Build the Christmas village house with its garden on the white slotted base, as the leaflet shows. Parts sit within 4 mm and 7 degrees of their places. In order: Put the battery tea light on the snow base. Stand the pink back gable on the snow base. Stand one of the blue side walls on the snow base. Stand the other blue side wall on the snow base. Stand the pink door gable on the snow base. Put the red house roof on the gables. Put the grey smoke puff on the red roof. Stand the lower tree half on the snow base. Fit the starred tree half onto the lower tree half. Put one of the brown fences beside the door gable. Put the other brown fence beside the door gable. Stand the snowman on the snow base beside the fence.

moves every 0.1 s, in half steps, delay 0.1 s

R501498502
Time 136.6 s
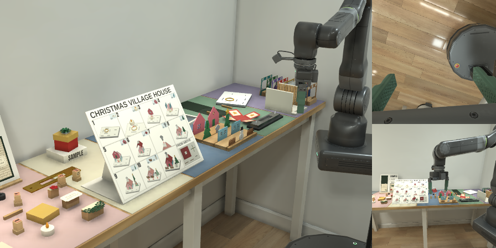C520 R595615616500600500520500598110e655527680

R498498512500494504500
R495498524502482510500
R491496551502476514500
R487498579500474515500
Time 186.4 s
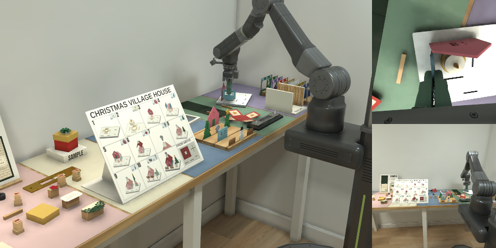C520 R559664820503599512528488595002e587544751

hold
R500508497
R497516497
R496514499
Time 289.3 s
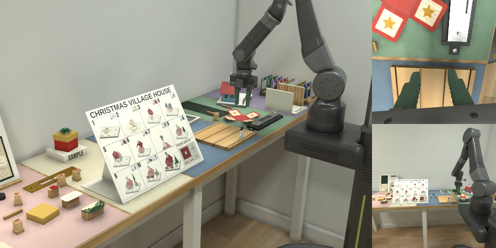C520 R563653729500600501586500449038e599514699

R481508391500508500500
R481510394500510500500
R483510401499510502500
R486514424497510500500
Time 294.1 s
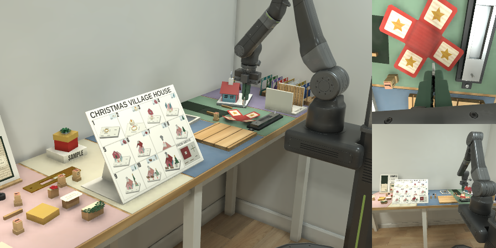C520 R571653764495600502588506453003e602518721

R518502608502496501500
R518500608502496501500
R519500606502494501500
R519500606503494503500
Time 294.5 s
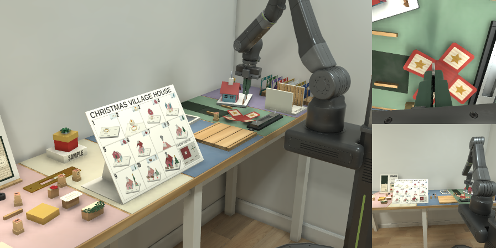C520 R574653785494600502590506456003e602522731

R519502606503496503500
R518504605502496501500
R518506605502494501500
R518506605502494501500
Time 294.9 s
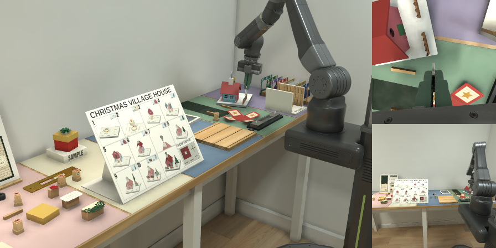C520 R578654809492600502591508460003e603530745

R518506605503494503500
R516508604503494503500
R516512601503492503500
R515522590503492503500
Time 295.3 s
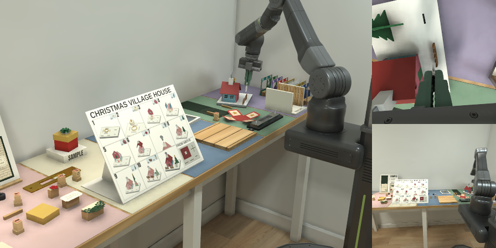C520 R582656833491600503593510465003e605541760

R512530571503492503500
R506534545502492501500
R501530520502494501500
R500516503
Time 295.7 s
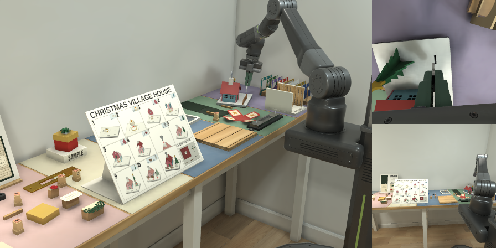C520 R585662850489599503595511471003e606554771

R501504498
hold
R500498497
hold
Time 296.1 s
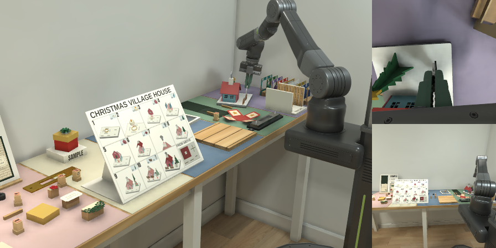C520 R585665851488599503595512472003e606556772

hold
R500496494
hold
R500496494
hold
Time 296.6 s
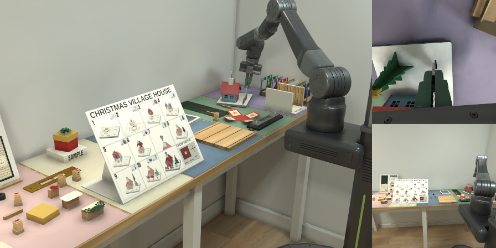C520 R585665850488599503595512472003e606555771

hold
hold
R501506498
R503514500
R503514500
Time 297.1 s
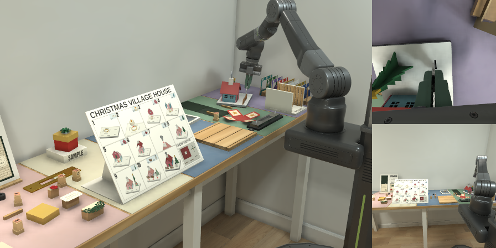C520 R585666850488599503595512472003e605556772

R503506500
R505504497
R508504497500502497500
R504506498498502490500
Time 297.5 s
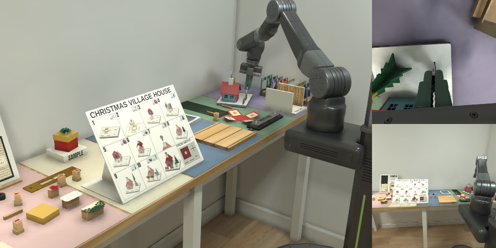C520 R585667850488599503595512472003e606557772

R497506497496500483500
R494510498496500483500
R493508499498500487500
hold
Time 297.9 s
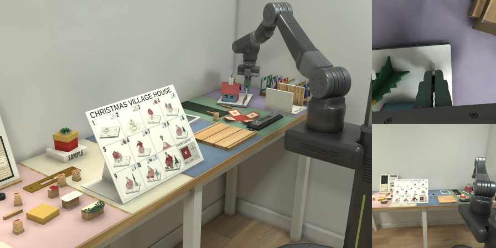C520 R585669850499600501596502471003e602560773

R497500497
hold
hold
R498500499500500500513
hold
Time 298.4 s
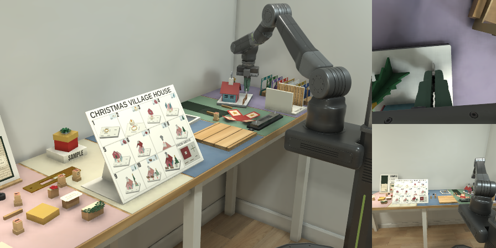C520 R585669851500600500596500471003e601561773

hold
hold
R500484497
R500466497
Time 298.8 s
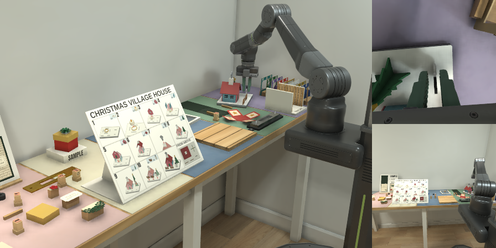C520 R584669851500600500596500471016e601561773

R500442494
R499424489
R495412475500500500529
R492412454
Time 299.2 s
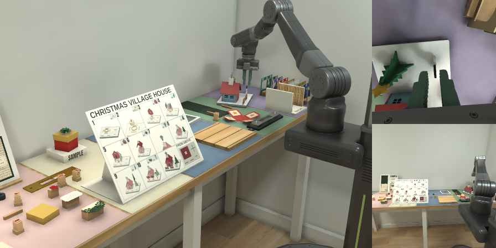C520 R584658850500600501596500471016e602555770

R489418433499500502540
R487424420499500502540
R487430414500500500540
R485434410498500499540
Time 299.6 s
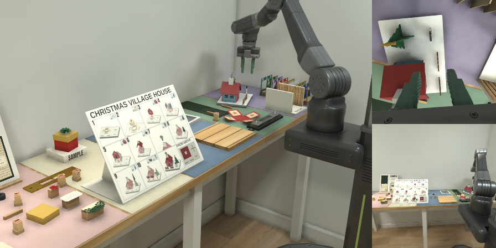C520 R581638835499600500596501471058e605535753

R485436408498500499540
R486438409500500500523
R489448421
R490460444
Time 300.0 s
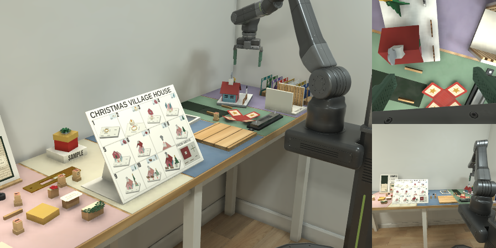C520 R578626817500600501596500471110e607525740

R493476468
R497490485
R501496496
hold
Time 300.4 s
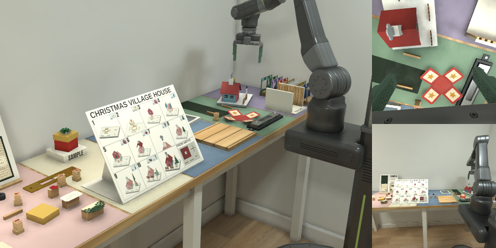C520 R577621809500600500596500471110e609520733

hold
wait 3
R501500498
hold
R501498498
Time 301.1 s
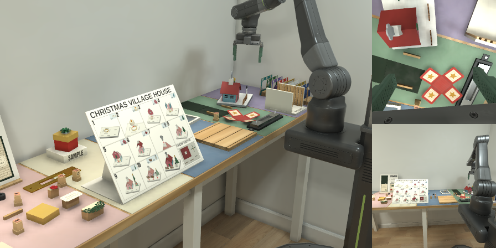C520 R577621809500600500596500471110e609520733

hold
hold
hold
hold
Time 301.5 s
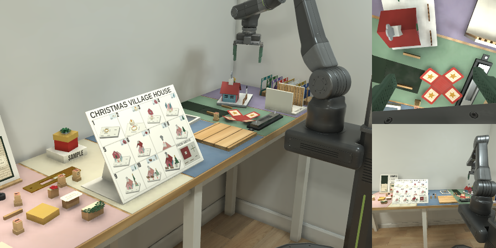C520 R577621810500600500596500471110e609520733

hold
hold
hold
hold
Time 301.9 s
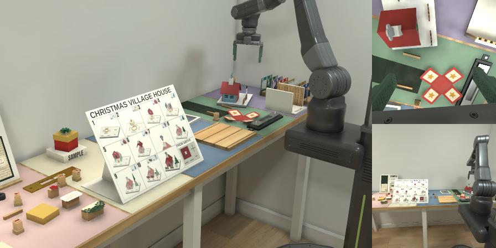C520 R577621810500600500596500471110e609520733

done
